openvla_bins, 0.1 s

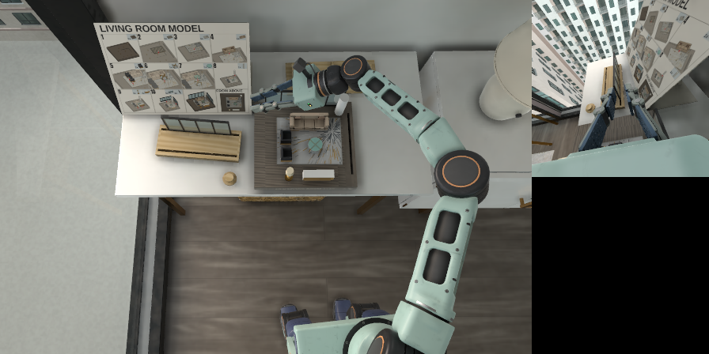R -19 -206 1075, -85 15 50, -1 -97 26, 22. Base. Camera 1172, 0 -27 -96

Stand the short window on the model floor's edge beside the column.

117 129 124 128 130 130 48 128 128 128
